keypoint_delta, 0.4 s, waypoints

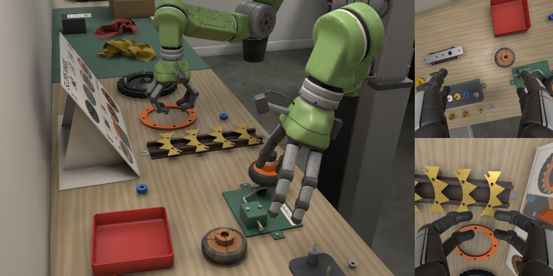R -87 517 1099, -1 100 0, -92 -1 -38, 33, tips 18 -25 131, 18 24 131, -18 24 131, -18 -24 131. L 119 408 589, -31 95 -8, -2 8 100, 126, tips 18 74 147, 18 -74 147, -18 -74 147, -18 74 147. Base. Camera 1438, 1 48 88, 100 -1 0

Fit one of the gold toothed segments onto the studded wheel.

R499524448503500506499500493t500500500i500500500m500500500r500500500 L501500500499499501499499501 B500500500
